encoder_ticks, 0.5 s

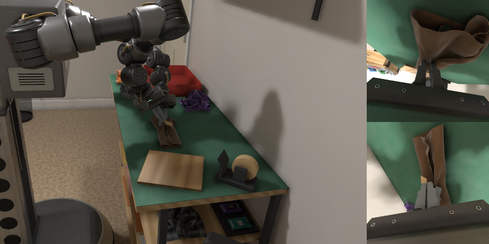R joints 104 -3 -126 125 -69 -37 128, 470 -65 78, 54 6 -84, -84 3 -54, 1. L joints 76 24 -101 97 -33 5 68, 486 -23 33, -6 -71 -70, 100 -3 -6, 9. Torso joints 675. Base. Camera 212 -1134 608, 28 85 -44, 96 -27 8
3228,2014,618,3472,1265,1625,3507,1,2907,2320,897,3150,1668,2100,2821,9,675,0,0,2048

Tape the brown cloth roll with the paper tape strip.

3197,2019,607,3440,1279,1607,3472,0,2907,2319,896,3148,1666,2100,2822,9,675,0,0,2048
